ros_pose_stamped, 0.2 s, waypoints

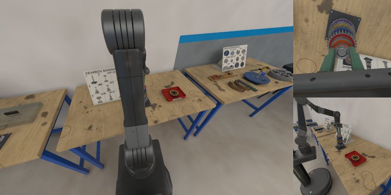R 542 -60 228, 0 0 -100, -49 87 0, 29. Camera -88 -11 688, 70 -10 -70, -14 -99 0
pose: {position: {x: 0.5423, y: -0.0602, z: 0.2277}, orientation: {x: -0.252, y: 0.968, z: 0.001, w: 0.002}}
gripper: {position: 0.0290}

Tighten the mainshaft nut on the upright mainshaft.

pose: {position: {x: 0.5423, y: -0.0612, z: 0.2280}, orientation: {x: -0.255, y: 0.967, z: 0.000, w: 0.001}}
gripper: {position: 0.0440}
